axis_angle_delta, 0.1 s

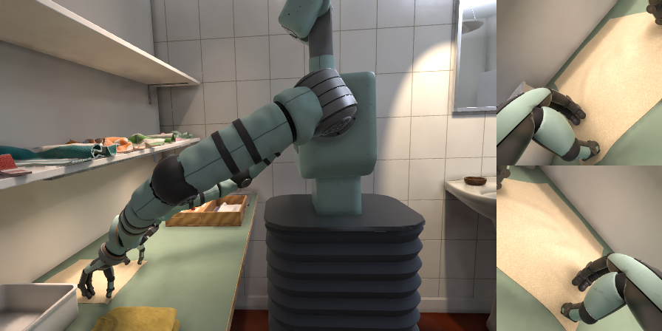R 595 -67 13, 2 0 -100, 100 -2 2, 28, tips 12 20 104, 18 60 105, 4 61 105. L 597 121 13, 2 0 -100, -100 3 -2, 35, tips 12 -15 104, 18 -62 105, 4 -62 105. Base. Camera 125 829 438, 10 -99 -14, -100 -9 -4

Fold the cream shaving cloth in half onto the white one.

right position: 0.0 -0.1 -0.4; rotation: -0.42 -0.73 -0.54 0.1; gripper: 3.2; thumb: 0.1 -0.4 0.1; index: 0.0 0.0 0.0; middle: 0.0 -0.1 0.0
left position: 0.1 0.0 -0.5; rotation: 0.14 -0.99 0.02 0.3; gripper: 1.9; thumb: 0.2 -0.5 0.0; middle: -0.1 0.0 -0.1
